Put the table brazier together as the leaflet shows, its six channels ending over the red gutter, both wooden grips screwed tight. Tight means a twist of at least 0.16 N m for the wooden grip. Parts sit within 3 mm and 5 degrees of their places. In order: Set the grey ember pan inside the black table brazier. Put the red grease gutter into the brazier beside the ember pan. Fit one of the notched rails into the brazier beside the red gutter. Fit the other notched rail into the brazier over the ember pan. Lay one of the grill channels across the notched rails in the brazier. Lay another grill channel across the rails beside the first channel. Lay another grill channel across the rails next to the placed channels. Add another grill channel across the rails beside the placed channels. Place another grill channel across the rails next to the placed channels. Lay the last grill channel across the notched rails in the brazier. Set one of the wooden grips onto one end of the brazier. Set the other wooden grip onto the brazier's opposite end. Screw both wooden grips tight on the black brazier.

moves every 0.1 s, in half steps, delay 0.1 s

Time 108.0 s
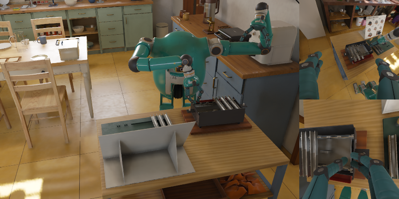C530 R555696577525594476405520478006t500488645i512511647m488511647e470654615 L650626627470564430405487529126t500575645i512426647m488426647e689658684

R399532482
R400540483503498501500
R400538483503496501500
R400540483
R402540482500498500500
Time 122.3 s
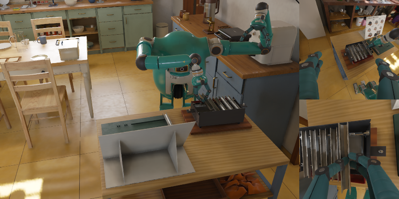C530 R573696581524594475404519482000t500491644i512506646m488507646e487650613 L650626627470564430405487529126t500575645i512426647m488426647e689658685

hold
hold
hold
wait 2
R501512497500502500500
R501524495500504500500
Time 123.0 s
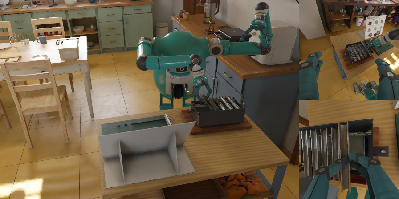C530 R574697581524594475404520482000t500491644i512506646m488507646e488650613 L650626627470564430405487529126t500575645i512426647m488426647e689658685

R500526496
R499520498
R500518500
R500518500
hold
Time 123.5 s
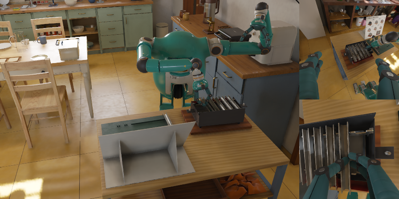C530 R574703580523594475403519483000t500491644i512506646m488507646e488653613 L650626627470564430405487529126t500575645i512426647m488426647e689658685

R500502500
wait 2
Rt500510496i500493497m500492497
Rt500499500i500499500m500499500
R497500499t500498500i500501500m500501500
Ri500502500m500502500
R500502500
hold
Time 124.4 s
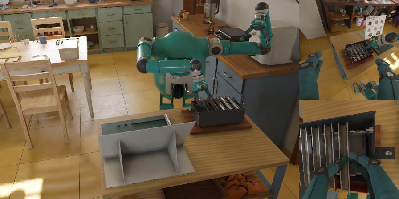C530 R574703580524594475403520483002t500488645i512507646m488508647e487654613 L650626627470564430405487529126t500575645i512426647m488426647e689658685

hold
hold
R497474499503500501500
R490450499
R459448493504500502500i500501500m500501500
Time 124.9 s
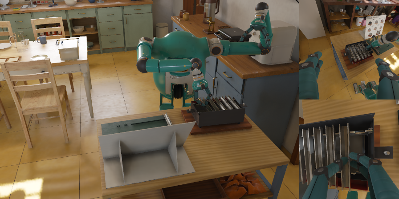C530 R573698580523594476403520483003t500489645i512509646m488509647e487652613 L650626627470564430405487529126t500575645i512426647m488426647e689658685

R424466488507498505500i500502500e446476503
R405492483509496508500t500500501e432488507
R400514483509494508500t500499501m500501500
R403532484511494507500
R408544484511496507500
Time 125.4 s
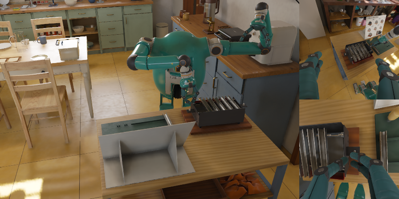C530 R548697576518597484403515481005t500488645i512510647m488510647e470651615 L650626627470564430405487529126t500575645i512426647m488426647e689658684

R412552484512496509500
R412556484510496510500
R415558484509496508500
R419556487509496508500e462518515
R434546489508496507500e472512511
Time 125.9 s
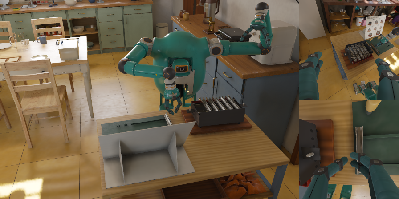C530 R527711573512599494403510479005t500488646i512510647m488511647e460657618 L650626627470564430405487529126t500575645i512426647m488426647e689658684

R453532490506498503500e482510508
R475518496
hold
R500500500
hold
hold
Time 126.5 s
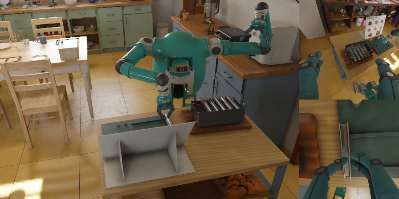C530 R518717571510600498403509478005t500488646i512510647m488511647e455659621 L650626627470564430405487529126t500575645i512426647m488426647e689658684

R500500500
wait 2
R500518500498500501500
R500534500498498501500
R500536500
R499528498t500504500i500496500m500496500
R502518499t500505500i500495500m500495500
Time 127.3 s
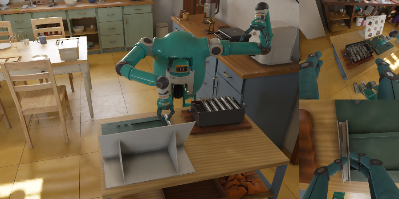C530 R518722571509600497403508477005t500488646i512510647m488511647e455662621 L650626627470564430405487529126t500575645i512426647m488426647e689658684

Rt500501500i500495500m500495500
Rt500503499i500498499m500497499
Rt500511495i500492496m500492496
Rt500519490i500487493m500487493
Rt500521488i500486492m500486492
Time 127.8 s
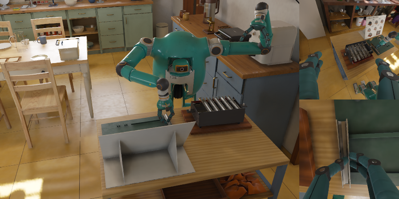C530 R519724571509600497403508477000t500491645i512507646m488507647e455663621 L650626627470564430405487529126t500575645i512426647m488426647e689658684

R500500500i500485493m500485493
R500494500m500485493
R500484500
R500460500
R501440502
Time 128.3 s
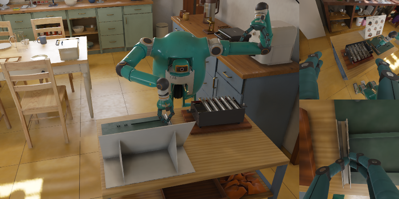C530 R519723571509600497403508477000t500492645i512507646m488507646e455662621 L650626627470564430405487529126t500575645i512426647m488426647e689658684

R501436502
R500446500
R500468500
hold
hold
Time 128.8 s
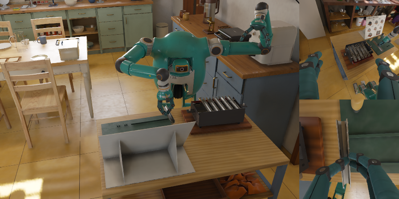C530 R519709571509600497403508477000t500492645i512507646m488507646e455656620 L650626627470564430405487529126t500575645i512426647m488426647e689658684

hold
R510480501500502500500
R523458503498502501500
R546446508498504501500e531466487
R570448513498504501500e547464482
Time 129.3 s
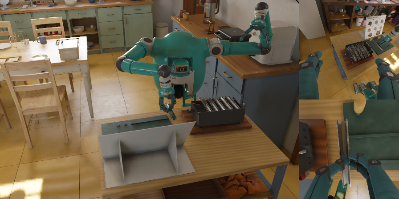C530 R522704572509600496403508478000t500492645i512507646m488507646e457654620 L649626627470564430405487529126t500575645i512426647m488426647e689658684

R582452515498504501500
R586460517498504501500
R591472517498504501500
R593482518497504502500
R593496518496504500500
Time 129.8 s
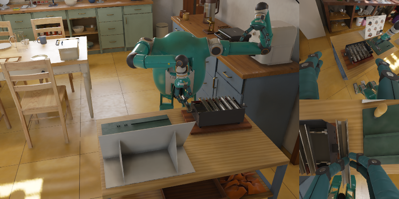C530 R545693576507600494402506482000t500492645i512507646m488507646e473646615 L649626627470564430405487529126t500575645i512426647m488426647e689658684

R588508516497504499500
R570514513498504501500
R549512509
R524506505
hold
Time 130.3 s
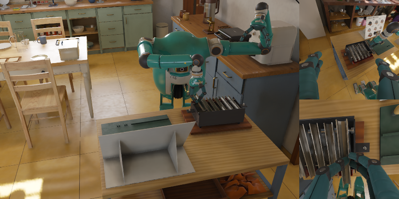C530 R564696580506599492401504485000t500492645i512507646m488507646e491646613 L650626627470564430405487529126t500575645i512426647m488426647e689658684

R500500500499500498500
hold
hold
hold
hold
R500510496e505498501
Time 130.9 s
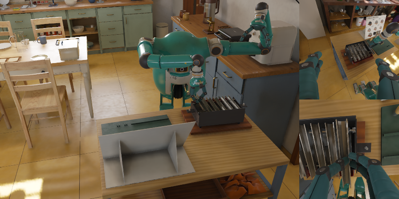C530 R564696580506599491401505485000t500492645i512507646m488507646e492647613 L650626627470564430405487529126t500575645i512426647m488426647e689658684

R502520492501502502500e507502500
R501524495
R501524497
R499516498
R500516500
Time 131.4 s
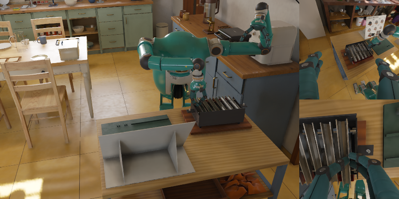C530 R565701578506599492401504486000t500492645i512507646m488507646e493648613 L650626627470564430405487529126t500575645i512426647m488426647e689658684

R500510500
hold
hold
Rt500510496i500492497m500492497
Rt500501500i500499500m500499500
Rt500498500i500501500m500501500
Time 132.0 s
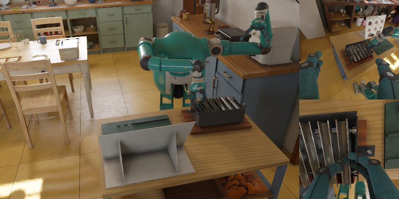C530 R564703578506599491401504486000t500492645i512507646m488507647e493650613 L650626627470564430405487529126t500575645i512426647m488426647e689658684

Rt500498500i500502500m500502500
Rt500499499
hold
hold
Rm500501500
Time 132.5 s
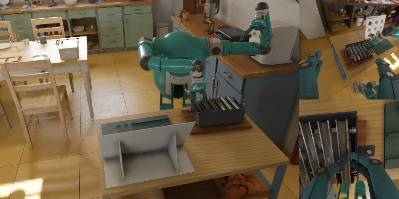C530 R564703578506599492401504486002t500490645i512509647m488509646e492650613 L650626627470564430405487529126t500575645i512426647m488426647e689658684

hold
Rm500502500
hold
Rm500502500
hold
R499486498
R497464499
R479452500i500501499
R447456500t500499501i500501500
R422470501i500502500
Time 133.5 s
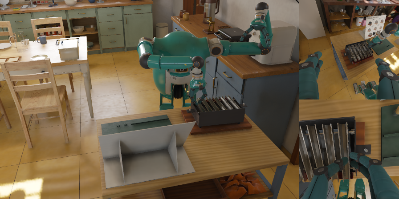C530 R563696578506599491401504486003t500489645i512509646m488510646e491646613 L650626627470564430405487529126t500575645i512426647m488426647e689658684

R406482501e414490508
R403490500e411492514
R405490499
R417492499
R436494500
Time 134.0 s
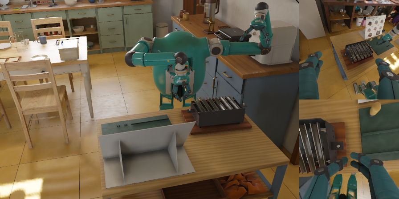C530 R538691578506599491401505486005t500488645i512511646m488510646e468644616 L650626627470564430405487529126t500575645i512426647m488426647e689658684

R461498500
R484498500
hold
hold
hold
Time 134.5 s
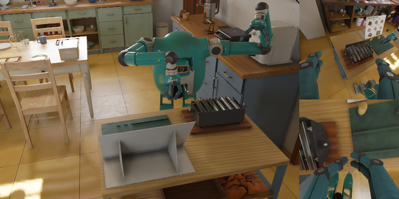C530 R529690578506599492401505486005t500488645i512511646m488510646e461644618 L650626627470564430405487529126t500575645i512426647m488426647e689658684

B500500503
B500502513
B499505527
R503500501 B499508540
L504500502500498500500 B499511552
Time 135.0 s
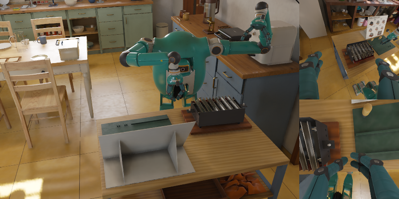C530 R534690578506599492402505482005t500488645i512511646m488510646e465644615 L653626631473564429404487525126t500575645i512426647m488426647e691658690

B498512561
B498513568
B498514572
B497514573
L502502499 B497514571
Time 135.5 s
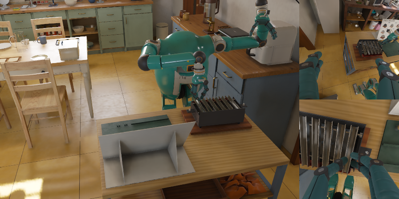C530 R570690579508599494409504459005t500488645i512511646m488510646e494644599 L673625658491564424401487501126t500575645i512426647m488426647e696657725

B498513566
B498512560
B499510551
B499508539
B499505525
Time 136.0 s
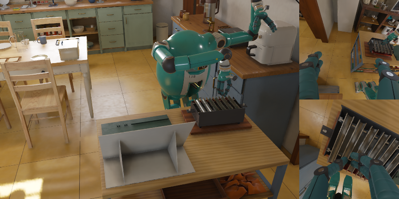C530 R608690590509600496422504437005t500488645i512511646m488510646e531644589 L688626693510564424404487476126t500575645i512426647m488426647e692658765

B500502511
hold
hold
hold
hold
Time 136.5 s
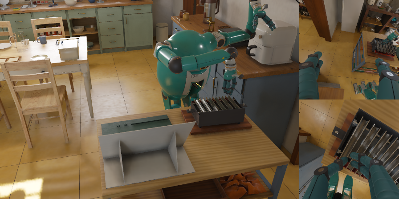C530 R612690592509599496424504435005t500488645i512511646m488510646e533644589 L688626697513564425405487473126t500575645i512426647m488426647e691658767

R476498486500492500500t500497500i500503500m500503500
R449498467499482503500t500489500i500511500m500511500
R425498453499474503500t500486500i500514500m500515500
R414498446499470503500
R406498441499468503500t500494500
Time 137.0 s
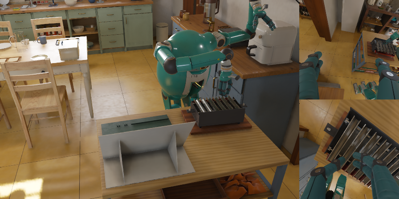C530 R600690584509600497435503424027t500477646i512521646m488521646e519645587 L688626697513564425405487473126t500575645i512426647m488426647e691658767

R407498443500468504500
R407498443500468504500
R407500443499468503500e425492511
R406506441499466503500
R407512443500466504500
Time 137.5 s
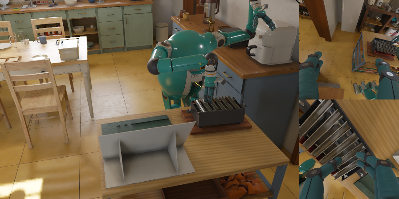C530 R577689570507600499458502409035t500474646i512525646m488526646e502645589 L689626697513564425405487473126t500575645i512426647m488426647e691658767

R410518443500466504500
R410524443498468504500
R411532445498468504500
R413536444499466503500
R414538446499466503500
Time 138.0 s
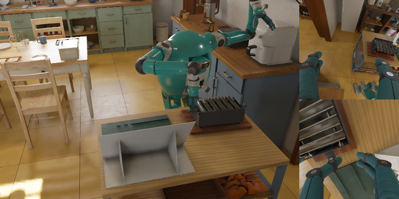C530 R552695555504600500488500401035t500474646i512525646m488526646e486646593 L688626697513564425405487473126t500575645i512426647m488426647e691658767

R414538446498468504500e470502515
R415538448499468505500
R417536448499468505500
R432534458499474503500
R450522469498482501500
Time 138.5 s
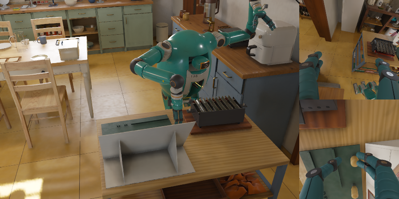C530 R528706540501600500519500402035t500474646i512525646m488526646e479649596 L688626697513564425405487473126t500575645i512426647m488426647e691658767

R474510483498490501500
R493502495
hold
R500500500
hold
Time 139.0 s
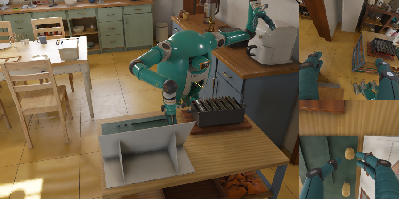C530 R521709536500600500527500404035t500474646i512525646m488526646e478650597 L688626697513564425405487473126t500575645i512426647m488426647e691658767

hold
hold
R497516499
R496534498
R497538499
R499532498500498500500
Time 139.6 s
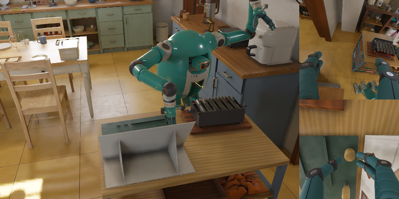C530 R521713535500600500527500404035t500474646i512525646m488526646e478651597 L688626697513564425405487473126t500575645i512426647m488426647e691658767

R500526500
R500524500t500505500i500496500m500497500
R500516500i500490500m500489500
R500508500t500505500
Rt500505500i500495500m500496500
